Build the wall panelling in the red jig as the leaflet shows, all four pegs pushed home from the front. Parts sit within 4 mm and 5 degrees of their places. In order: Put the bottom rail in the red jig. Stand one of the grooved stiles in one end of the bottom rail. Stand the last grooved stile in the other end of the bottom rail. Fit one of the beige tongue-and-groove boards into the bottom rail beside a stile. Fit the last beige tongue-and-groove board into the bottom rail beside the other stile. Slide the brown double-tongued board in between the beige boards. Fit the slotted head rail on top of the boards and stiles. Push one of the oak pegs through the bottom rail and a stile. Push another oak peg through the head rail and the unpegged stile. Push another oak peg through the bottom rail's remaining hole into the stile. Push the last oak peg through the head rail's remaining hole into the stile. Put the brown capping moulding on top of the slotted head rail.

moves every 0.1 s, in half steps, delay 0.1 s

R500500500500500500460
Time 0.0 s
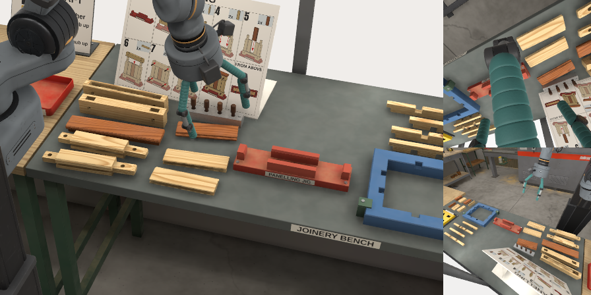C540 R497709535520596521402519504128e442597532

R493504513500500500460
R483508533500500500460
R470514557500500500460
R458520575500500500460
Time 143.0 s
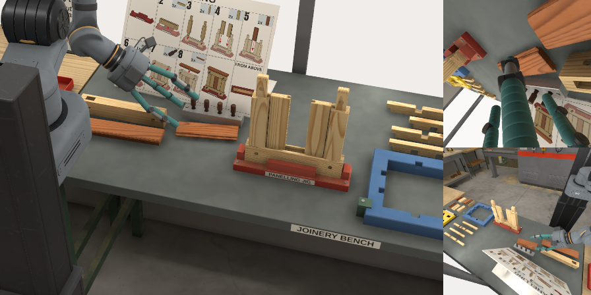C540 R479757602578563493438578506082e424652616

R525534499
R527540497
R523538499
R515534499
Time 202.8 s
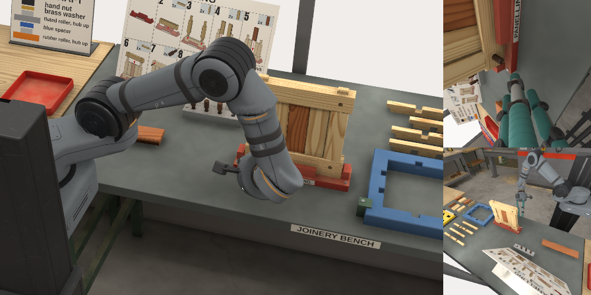C540 R516756544489566574563562454028e497653501

R474486517481482453500
R477488524481480455500
R478488530478480457500e420460571
R476488536474478458500
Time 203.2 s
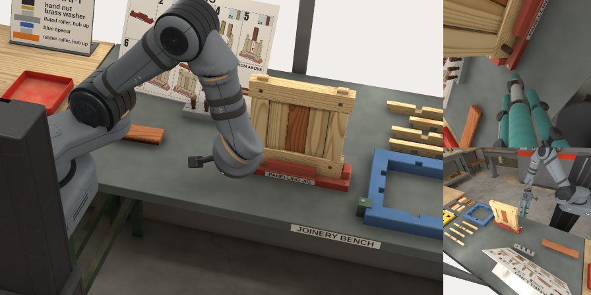C540 R511753548506577564586529458028e480643514

R476488540472478459500
R477490540471478461500
R481492543471476461500e404482580
R480492547469476463500e400490580
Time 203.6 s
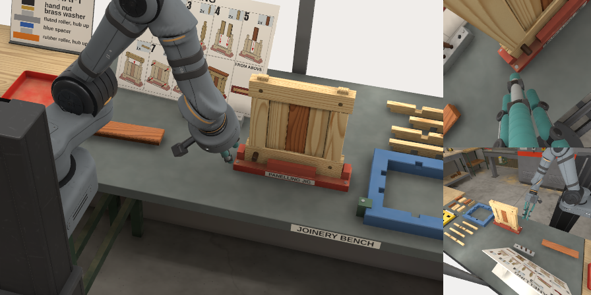C540 R506751556522584550595492470028e460636531

R479490553466476465500
R483492554464476468500
R485494554463476470500
R484494558463476470500
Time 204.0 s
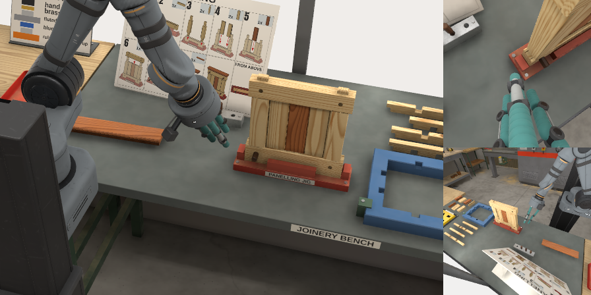C540 R502749566535587535593465491028e445635543

R484496560463478472500
R483498564460478476500
R486498567458478477500
R491500572456478477500
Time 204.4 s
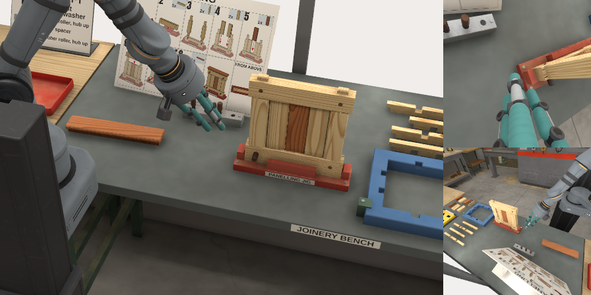C540 R498749580550585516582448523028e425642555

R494502578453478478500
R497504585453478480500
R500510588453478482500
R507516587456480487500
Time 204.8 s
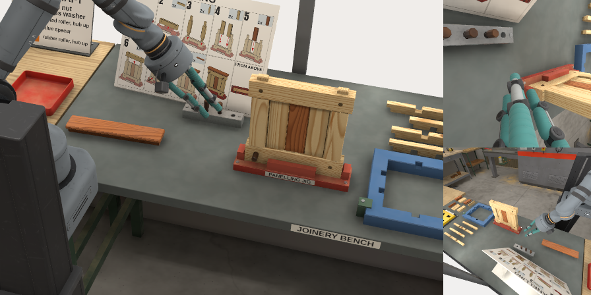C540 R497749597561579496568450554028e422651573

R513520584459484490500
R515520566469488492500
R513516546481492494500
R506508522493496496500
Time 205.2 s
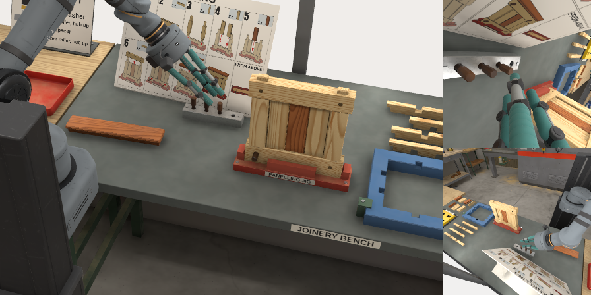C540 R499753612567572483558463572028e424660588

R503502507498498500500
hold
hold
R508508500
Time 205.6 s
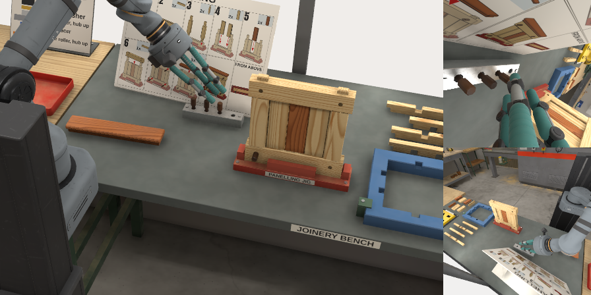C540 R500754615568571481557465575028e425663592

R517516497
R517524497
R511526498
R507524497
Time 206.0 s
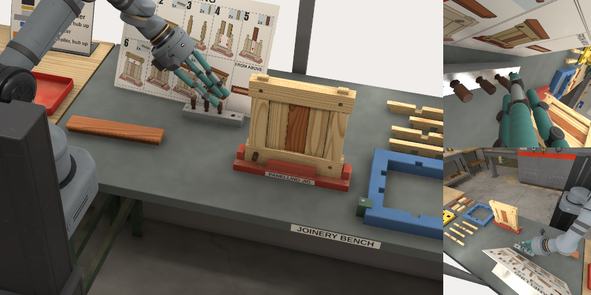C540 R503758615568571481557465575028e428666593

R504520499
R502512498
hold
hold
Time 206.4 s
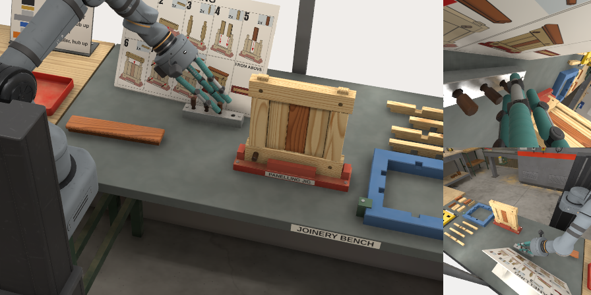C540 R503762614568571481557465575028e429668593

R500500500500500500486
hold
hold
hold
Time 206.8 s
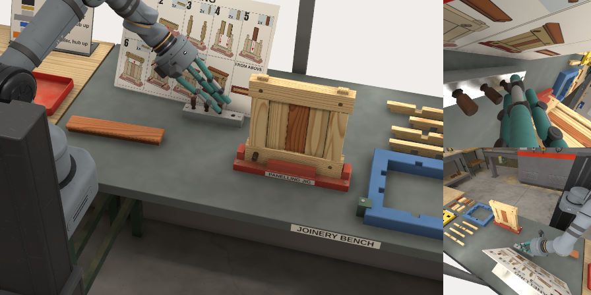C540 R503762614568571481557465575017e429668593

R500496500
R500480500
R500462500
R500452500
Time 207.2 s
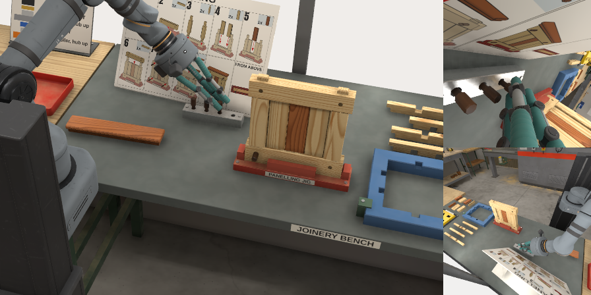C540 R503760614568571481557465575016e429667593

R500456500
R500472500
R498492500500500500500
R500500500
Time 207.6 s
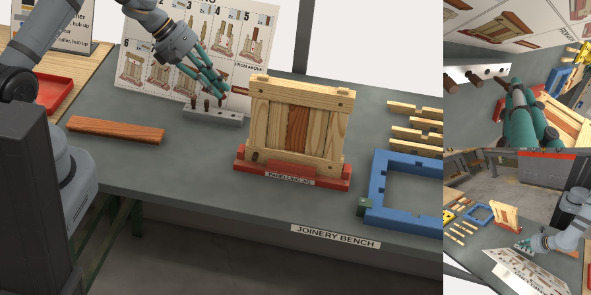C540 R503751614568571481557465575016e427661590

hold
R500496500
R502476498507502497500
R505452495513502497500
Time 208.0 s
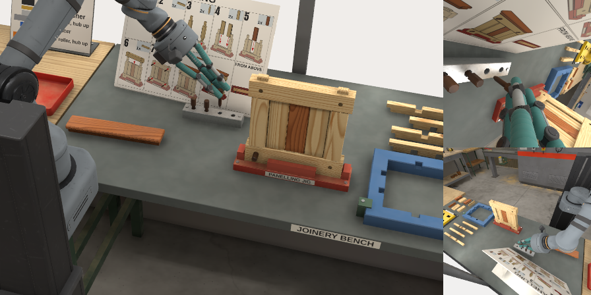C540 R503751614568571482557465575016e427660590

R509428486519506496500
R517412477526508495500
R525408466533510497500
R532412455537512497500
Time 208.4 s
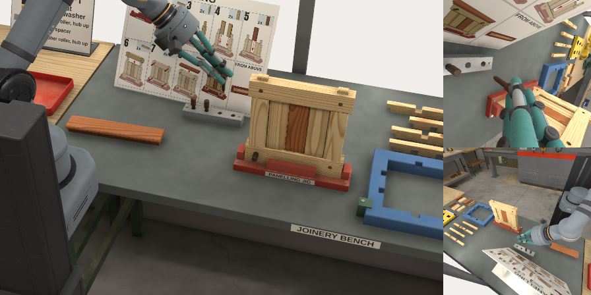C540 R506736612570571489558453566016e424650581

R539418447541514498500
R544426444545514501500
R547434438546514503500
R547442438545514507500
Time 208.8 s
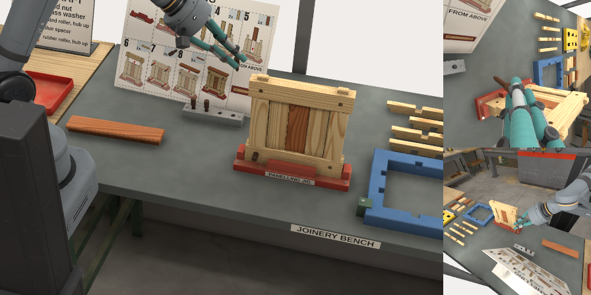C540 R515716599570571507564433539016e421636560

R541454447537512508500
R535468458529510506500
R530476465525508507500
R530476463525508509500e529476459
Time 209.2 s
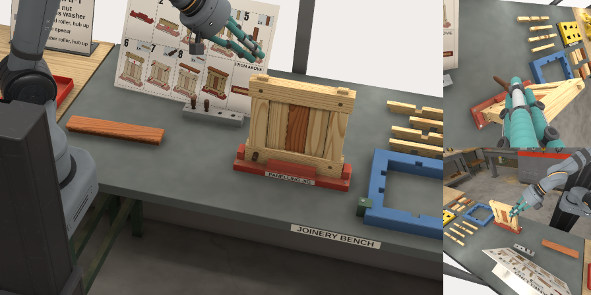C540 R523707588568571520570430514016e424630552

R533478458528508512500e535482450
R534482452530508514500e535492450
R534478454534508515500e538498453
R541476449539510520500
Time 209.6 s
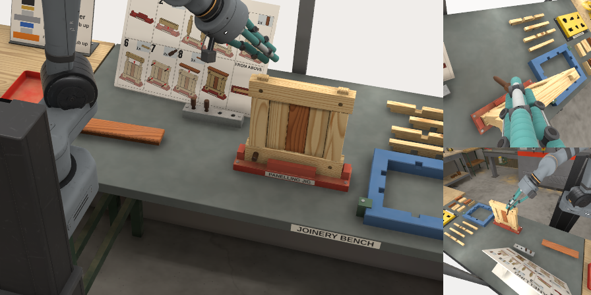C540 R530703579564571528575434497016e429628544

R551476439542512525500
R557480432543514529500
R555486432540514533500
R552494433538514534500
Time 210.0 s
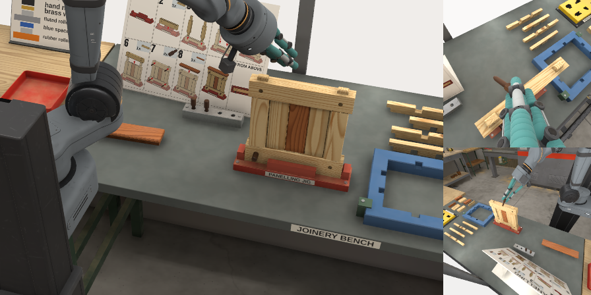C540 R540698566555571544584453472016e443627534

R552504433536514536500
R552512437533514537500
R549522439530516541500
R548536445528516542500
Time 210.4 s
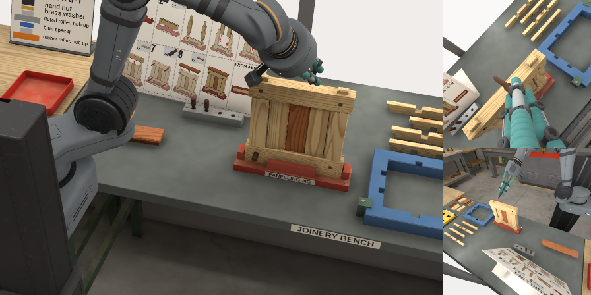C540 R552698552540571557588487454016e466630521

R545552452524514542500
R535568466519514539500
R526576481514512533500
R513564495510508522500
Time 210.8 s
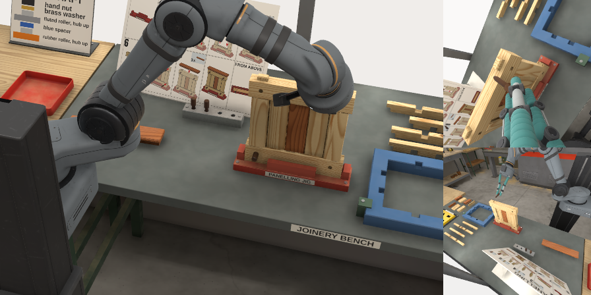C540 R561709541524571566580524446016e489640507

R506544499504504511500
R502520500501504504500
R500506500
hold
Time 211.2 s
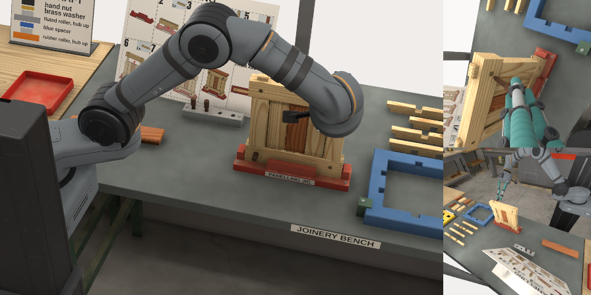C540 R563719541518570569575536444016e497646504

hold
hold
R503498505
R504498509500498500500
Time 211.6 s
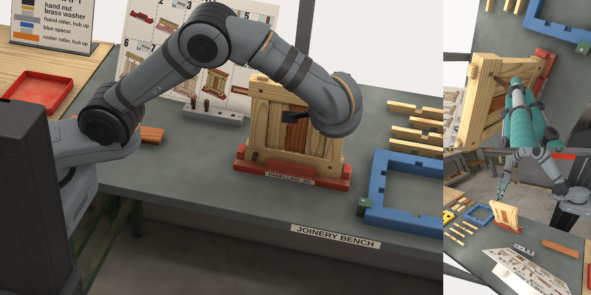C540 R563719540518570568574536443016e496646504

R504500511498498502500
R504502511
R503500513
R504500511
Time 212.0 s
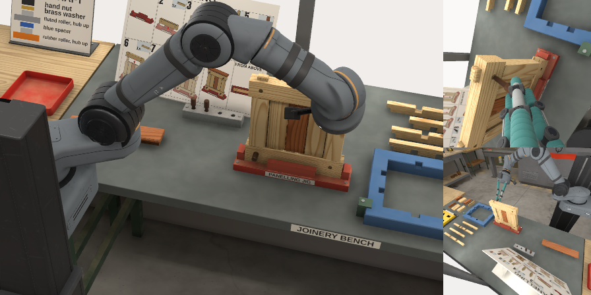C540 R564719543517571568575535444016e497647506

R504500511
R502500511
R502500513
R502500513
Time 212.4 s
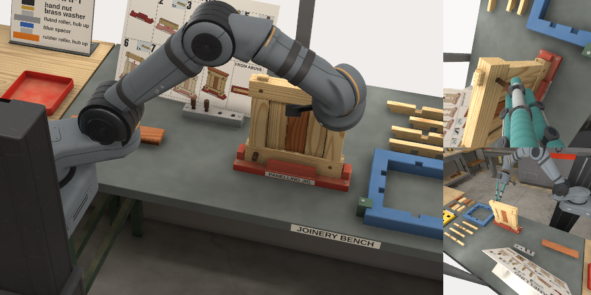C540 R565719545517571568575535444016e498647507

R504500511
R504500511
R504500511
R504500511
